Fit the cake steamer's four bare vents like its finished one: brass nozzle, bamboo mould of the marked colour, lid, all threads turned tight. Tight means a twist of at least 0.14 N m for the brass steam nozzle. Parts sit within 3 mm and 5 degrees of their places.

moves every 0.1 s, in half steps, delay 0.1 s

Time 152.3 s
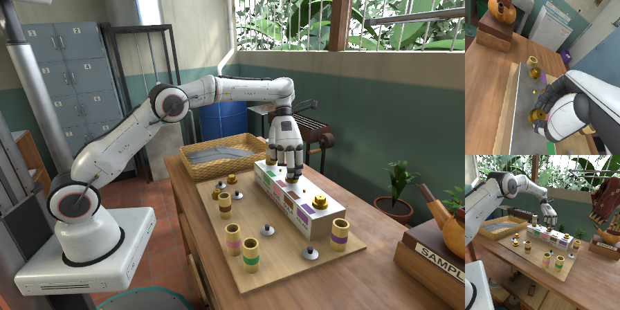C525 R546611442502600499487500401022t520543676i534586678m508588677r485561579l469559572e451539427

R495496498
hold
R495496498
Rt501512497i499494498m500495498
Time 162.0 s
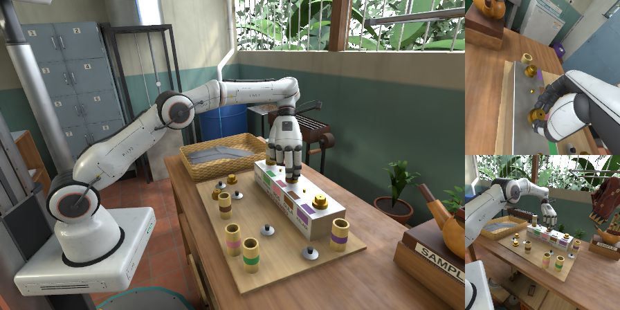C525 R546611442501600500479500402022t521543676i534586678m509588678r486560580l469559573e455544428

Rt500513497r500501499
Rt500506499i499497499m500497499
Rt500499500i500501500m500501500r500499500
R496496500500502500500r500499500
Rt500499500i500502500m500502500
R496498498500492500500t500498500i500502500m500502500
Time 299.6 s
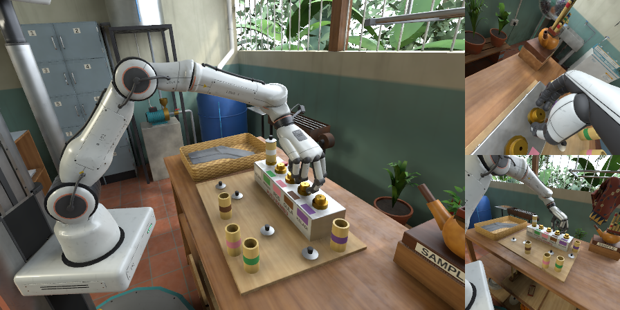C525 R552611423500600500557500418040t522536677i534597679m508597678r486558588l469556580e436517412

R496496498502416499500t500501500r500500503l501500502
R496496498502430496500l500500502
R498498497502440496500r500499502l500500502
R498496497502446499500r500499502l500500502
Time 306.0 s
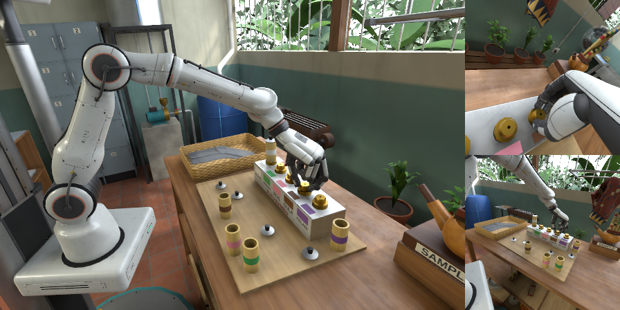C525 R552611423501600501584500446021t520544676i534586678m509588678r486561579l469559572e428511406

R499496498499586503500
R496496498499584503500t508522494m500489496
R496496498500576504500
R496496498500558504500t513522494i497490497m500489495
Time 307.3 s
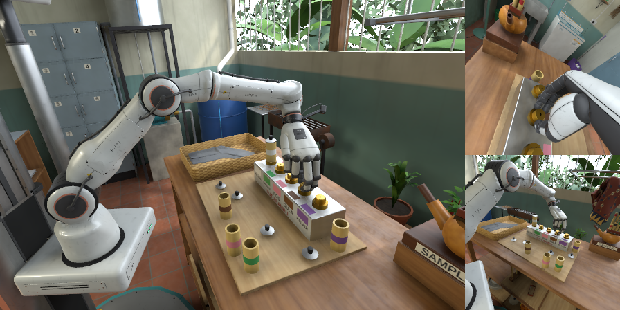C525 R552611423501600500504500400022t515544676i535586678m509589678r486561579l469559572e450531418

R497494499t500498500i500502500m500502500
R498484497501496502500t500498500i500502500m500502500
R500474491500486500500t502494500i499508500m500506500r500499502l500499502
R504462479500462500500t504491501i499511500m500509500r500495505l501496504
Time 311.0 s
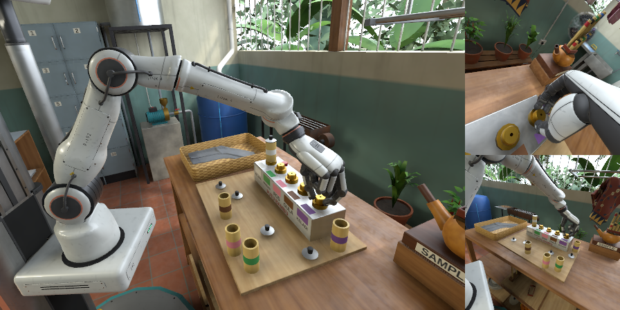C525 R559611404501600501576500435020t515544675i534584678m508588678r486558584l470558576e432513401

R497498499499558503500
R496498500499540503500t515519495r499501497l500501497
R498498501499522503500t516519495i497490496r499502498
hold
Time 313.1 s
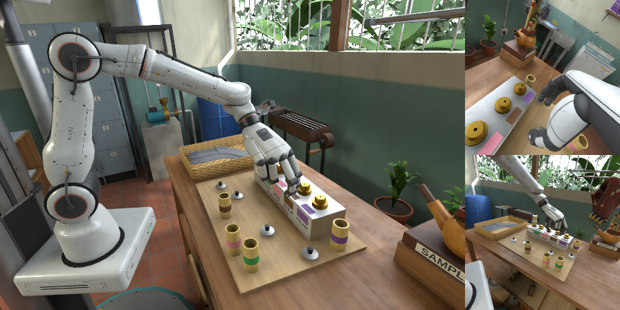C525 R527604413515599502546495411071t521520676i534613678m509613678r486557592l469556582e412504402

R374518532504500486500
R378518532502498487500l501499501
R383520532503498489500l501499501
R389520531502500492500
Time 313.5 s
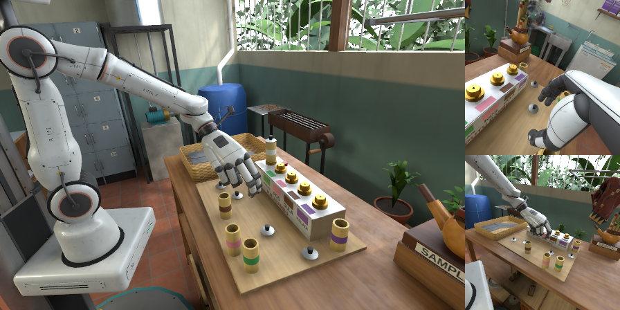C525 R501607420528596504546490412072t521520676i533613678m509613678r486557593l470556584e391500395

R412514522502500495500
R442508515
R472506507
R495502503502500503500
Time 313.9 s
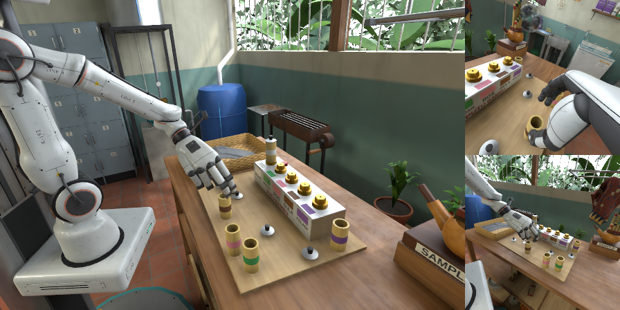C525 R484610425533594504546488412072t521520676i533613678m509613678r486557593l470555584e382500387

hold
hold
R499498498
hold
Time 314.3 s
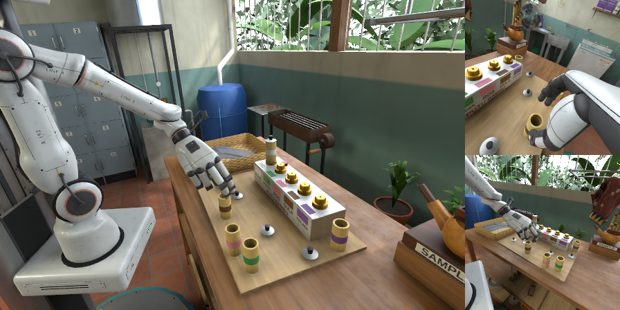C525 R484610425532595505546489412072t521520676i533613678m509613678r486557593l470555584e382500387

R499504498t500505500i500495500m500495500
R502512499
R502526499i500495500m500495500
R502540499500498500500t500504500i500495500m500495500
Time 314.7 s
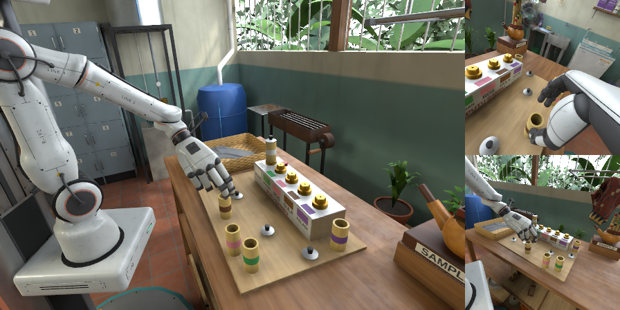C525 R484612425532595505546489412064t521524676i533609678m509609678r486557593l470555584e382500388

R502544499i500495500m500495500
R502538499t500503500i500495500m500495500
R500528500t500503500i500495500m500495500
R499522498t500503500i500495500m500495500
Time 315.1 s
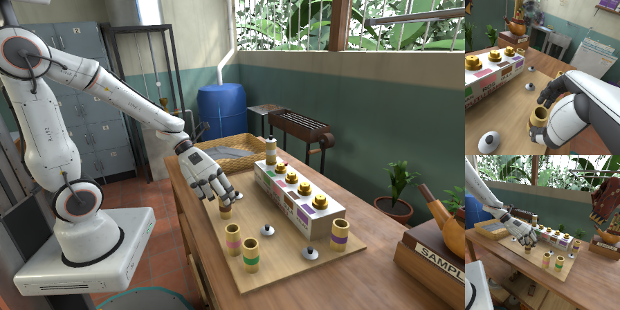C525 R485621425532595505546489412054t521527676i533603678m509603678r486557593l470555584e387500393

R499512498t500503500i500495500m500495500
Rt500504500i500495500m500495500
R499500498i500495500m500495500
Rt500504500i500495500m500495500
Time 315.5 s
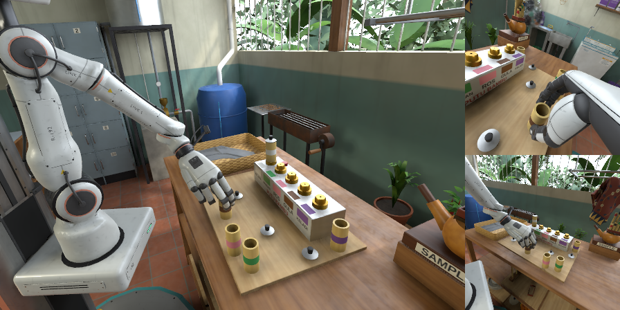C525 R484624425532595505546489412044t521531676i533597678m509596678r486557593l470555584e389500394

Rt500504500i500495500m500495500
Rt500504500i500495500m500495500
Rt500504500i500495500m500495500
Rt500502499i500499499m500499499
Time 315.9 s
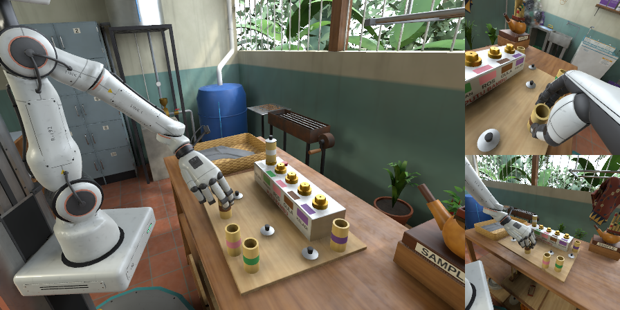C525 R484624425532595505546489412036t522534677i533591678m509591678r486557593l470555584e389500394

Rt500509498i500497498m500497498r499501497l500500498
Rt501515497i499495498m500495497r500500496l501500496
Rt501515497i499494499m500494498r500500496
Ri499493499m500493498r500500496l501501496
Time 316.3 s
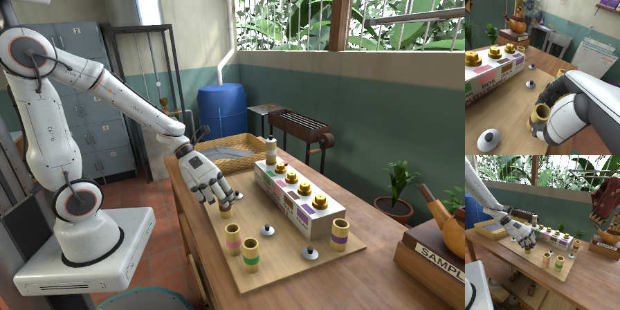C525 R484624425532595505546489412034t522536676i534591677m509591677r486557590l470556582e389500394

Rt501514497r500500496l501501496
Rr500501496
Rr500501496l500501497
Rr499501496l500501497
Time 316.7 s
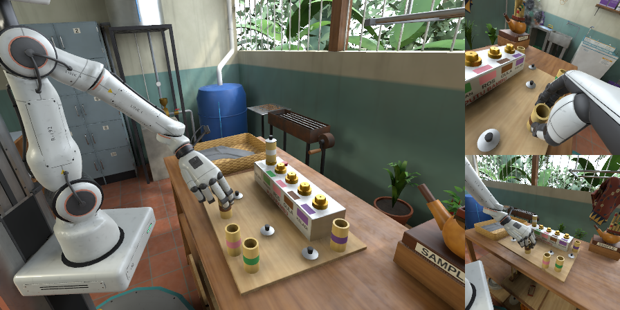C525 R484624425532595505546489412033t522536676i534590678m509591678r486557585l471557577e389500395

hold
R501500497r499501497l500501497
hold
R501500497
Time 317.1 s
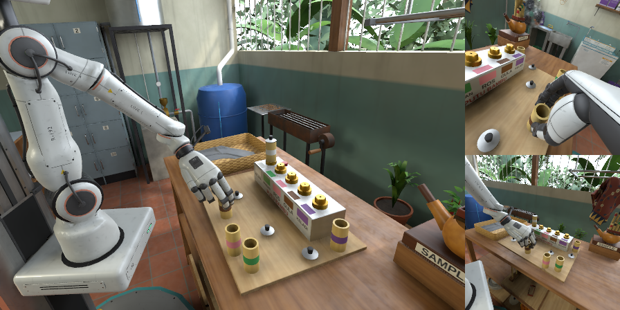C525 R485624425532595505546489412033t522536676i534590678m509591678r486558581l469558574e389500395

Rr500502498l500501499
hold
R499496498
R502484499
R506468499
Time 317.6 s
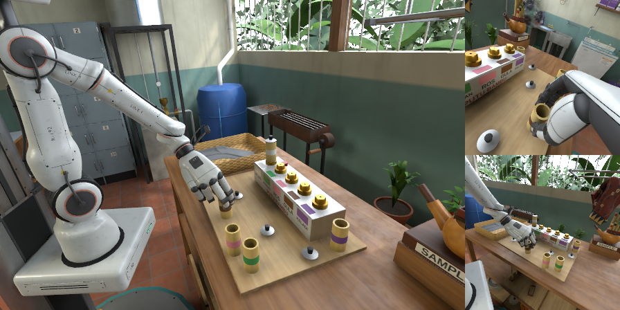C525 R485623425532595505546489412033t522536676i534590678m509591678r486560579l469559572e389500394

R520450498
R539436496
R566434495
R587438495
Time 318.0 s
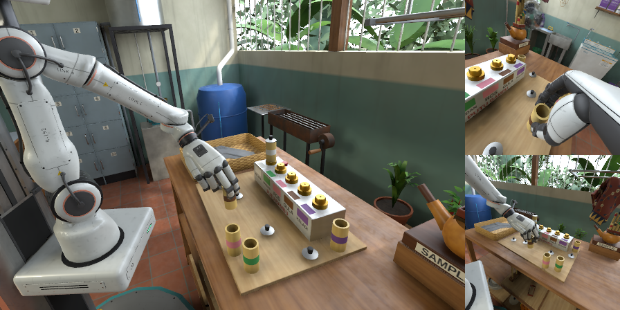C525 R491612425532595505546489412033t522536676i534590678m509591678r486560579l469559572e386500391

R601446496
R607452495
R609458494
R610458495
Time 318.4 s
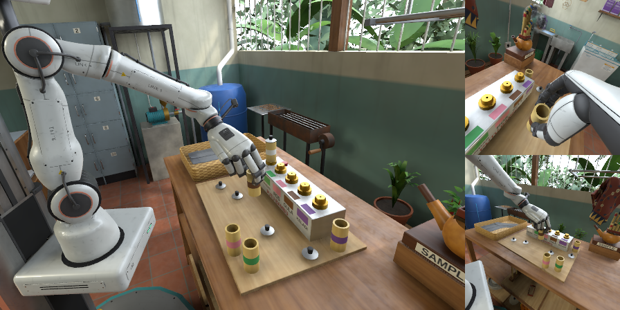C525 R513601424531595505546490412033t522536676i534590678m509591678r486560579l469559572e393500397

R610458495
R609458494
R602464493
R594468495
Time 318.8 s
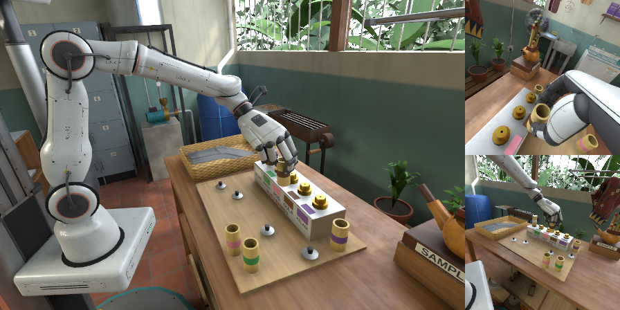C525 R537592423530595505546490412033t522536676i534590678m509591678r486560579l469559572e407503403

R567488497
R542506497
R518510499
hold
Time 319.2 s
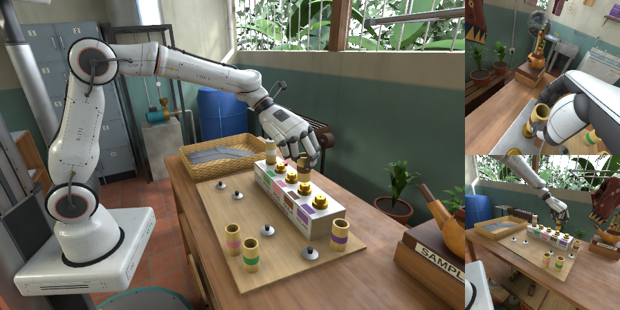C525 R551591422531595505546490412033t522536676i534590678m509591678r486560579l469559572e419507406

hold
R497500499
hold
hold
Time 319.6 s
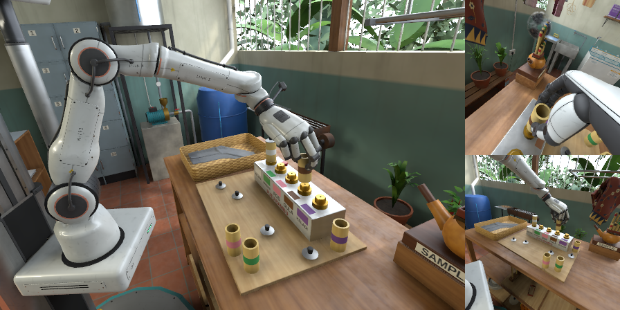C525 R551591422532595505546489412033t522536676i534590678m509591678r486560579l469559572e419507406

hold
hold
R496498498
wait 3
R502506499502500503500
R507516496504500507500
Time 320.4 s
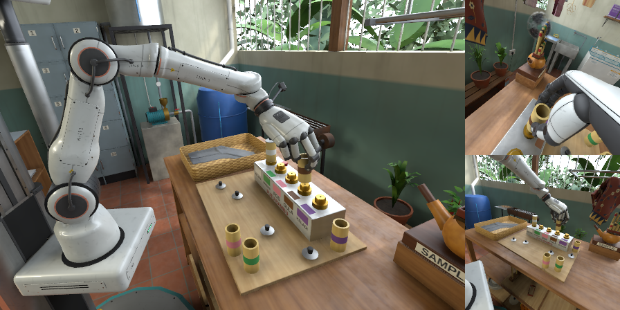C525 R551591422532595505546489412033t522536676i534590678m509591678r486560579l469559572e419507406

R506528494504500507500
R502530496503500505500
R499524498
R497518499
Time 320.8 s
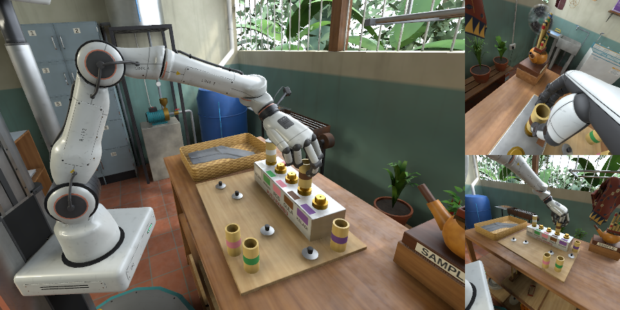C525 R552597422527596507547494412033t522536676i534590678m509591678r486560579l469559572e423509407

hold
R497500499
hold
hold
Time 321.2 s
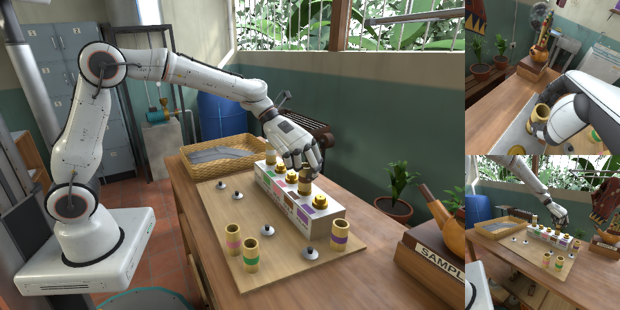C525 R552599422527596507547494412033t522536676i534590678m509591678r486560579l469559572e423509407

Rt501511498i499495498m500495498r500501500
Rt500504499i500498499m500498499
R499498498500502500500t500499500i500501500m500501500r500499500
R497496499t500499500i500501500m500501500r500499500
R496484498t500498500i500502500m500502500
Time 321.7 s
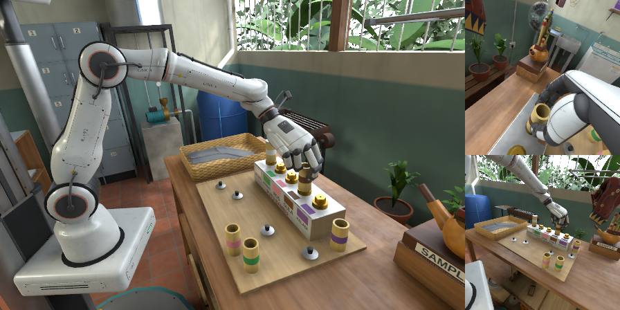C525 R552599422527596507546494411036t522535676i534592678m509592678r486560580l469559572e423509407

R492468493498494501500t500498500i500502500m500502500
R474458483493478504500t500494500i500507500m500508500r500500502l500499502
R454458471488462507500t500490500i500514500m500514500r500497504l500500504
R437474458484446512500t500485500i500518500m500517500r500498508l500498504
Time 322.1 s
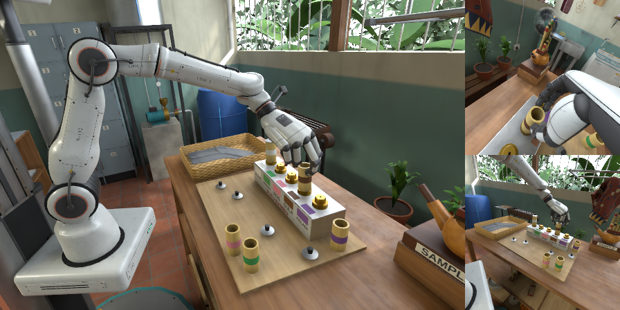C525 R548593420524597506556492418045t522531676i534597678m509597678r486559581l469559573e419507405

R430496453482436513500t500489500m500513500r500499506l501497508
R431510454484434512500t500495500r500500504l501498505
R437514462485438511500t499500500r500500503l500501504
R447514468489446509500t500501500r500500503l501500502
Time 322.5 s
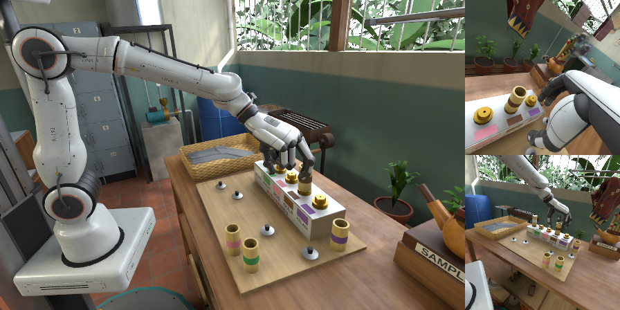C525 R533593411513599502588489454073t522518676i534612678m509613678r486557588l469556581e400501396

R455512473491452505500r500500503l501500502
R463508475493458504500r500500503
R467508478495464503500r500500503l500499502
R470508480497468502500
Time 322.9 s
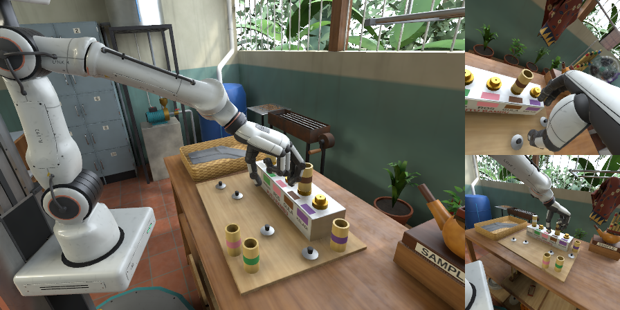C525 R524596405509600499599491489072t521519676i534613678m509613678r486557592l470556583e388500393

R471508482496470500500
R472508483496470500500
R472508483496472498500l501500500
R472508483496472498500
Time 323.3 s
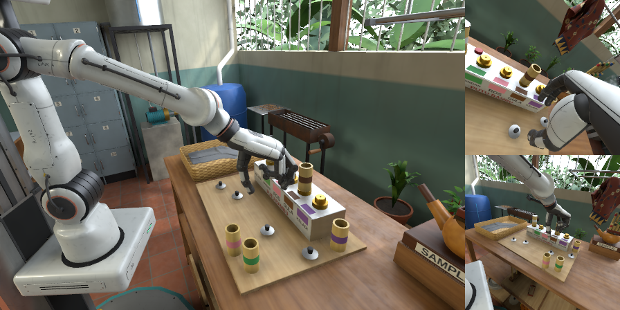C525 R518598401510599497599490512072t522519676i534613678m509613678r486557593l469555584e383500392

R472506483495470498500
R472508483495470498500
R470508483495468496500
R466510480495466496500
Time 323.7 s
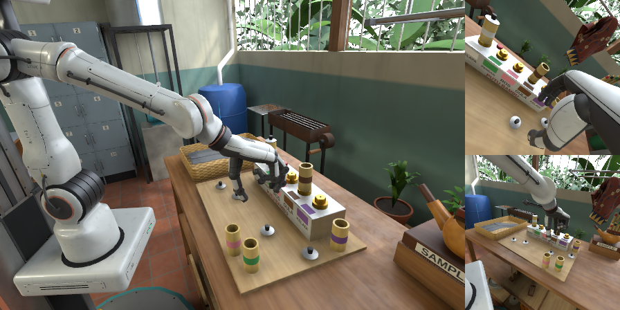C525 R512599398513599496593489534072t522519676i534613678m509613678r486557593l470556584e379500393

R465510479493464495500
R458514475492460493500
R454514471491458492500
R447518468488456491500
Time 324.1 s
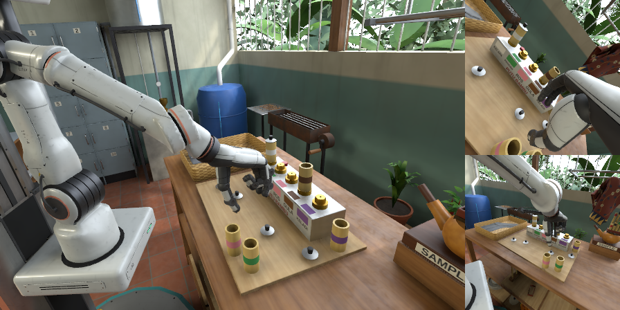C525 R504602393521598495579486560072t522519676i534613678m509613678r486557593l470556584e376501395

R438524464485452490500
R446528469486458492500
R461534476490470494500
R479530487495484498500
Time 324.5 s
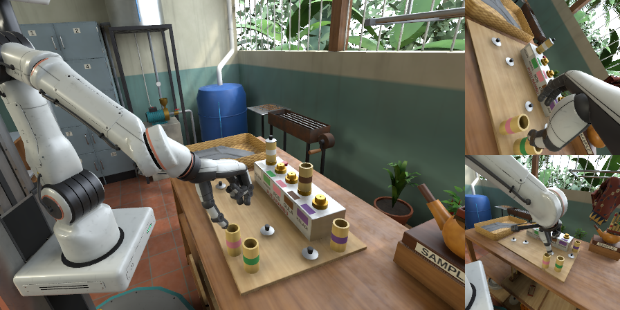C525 R493606386532594494555487583072t522519676i534613678m509613678r486557593l470556584e375501398

R491516496498494504500
hold
hold
hold
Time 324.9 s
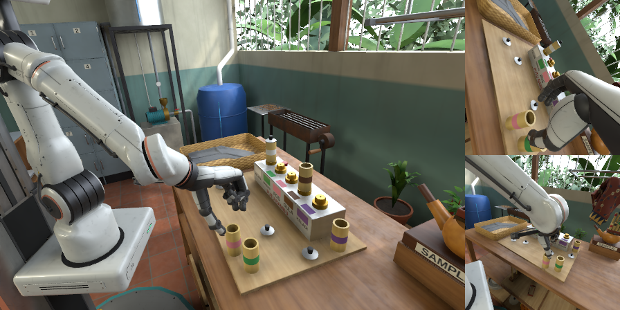C525 R491610385532595494551488585072t522519676i534613678m509613678r486557593l470556584e377501397

R499508498t500505500i499495500m500495500
R499520498
R499536498t500505500i500495500m500495500
R499546498498500501500t500504500i500495500m500495500
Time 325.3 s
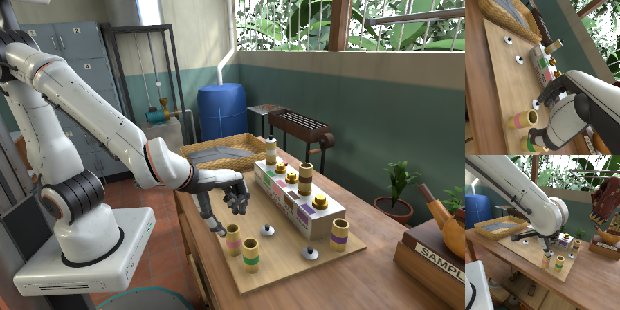C525 R491614385532595494551489585063t522524676i533608678m509608678r486557593l470556584e380500396

R499546498i500495500m500495500
R500538500t500503500i500495500m500495500
R500526500t500503500i500495500m500495500
R499518498t500504500i500495500m500495500
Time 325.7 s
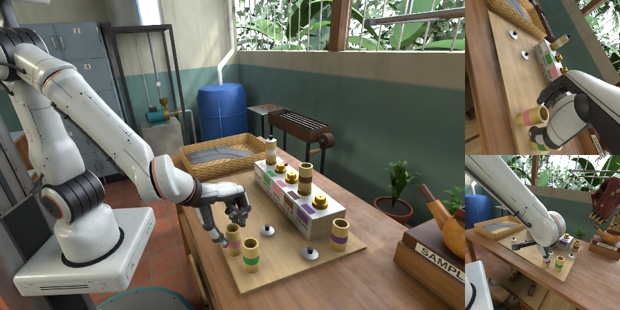C525 R491622385531595493551490585054t522527676i534602678m509603678r486557593l470556584e384500394

R497508499i500495500m500495500
Rt499504500i500495500m500495500
R500498500t499504500i500495500m500495500
Rt500504500i500495500m500495500
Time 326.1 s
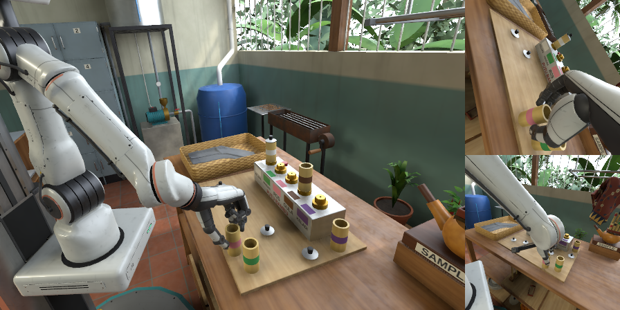C525 R491624385531595493551490585044t521531676i534596678m509597678r486557593l470556584e386500393

Rt500504500i500495500m500495500
Rt500504500i500495500m500495500
Rt500499500i500498500m500499500
Rt500505499i500498499m500498499r500500499l500500499
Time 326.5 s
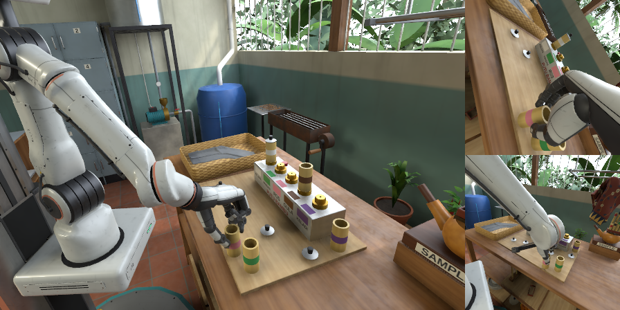C525 R491624385531595493551490585036t521534677i534591678m509592678r486557593l470556584e386500393

Rt501511498i499496499m500496498r500500496l500500496
Rt501516497i499494498m500494497l501500496
Rr500500496l501501496
Rt501515497i499492498m499492498r499500496l501501496
